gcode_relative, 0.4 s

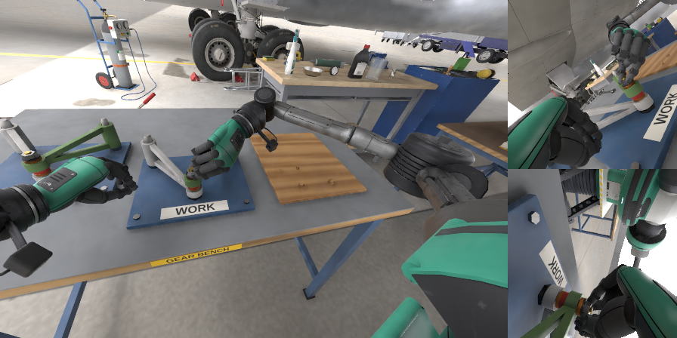R 500 -122 87, 37 76 -53, -90 44 -1, 5, tips 15 32 124, 16 60 125, 6 43 72, -10 40 64, -21 39 58. L 532 10 56, 36 -47 -80, -48 65 -60, 0, tips 15 -41 123, 21 -51 125, 4 -50 125, -12 -51 122, -27 -53 110. Base. Head -31 30. Camera 169 -47 372, 63 -45 -64, -51 -86 11

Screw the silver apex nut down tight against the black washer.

T1 G91 G1 X0.0 Y1.1 Z-1.2 A0.7 B0.4 C-6.9 S0.0
T1 M100 (thumb) 0.4 -0.6 0.3
T1 M100 (index) 0.4 0.1 0.1
T1 M100 (middle) 0.1 0.2 -2.5
T1 M100 (ring) 0.1 -0.1 -2.5
T1 M100 (little) -0.5 0.2 -3.1
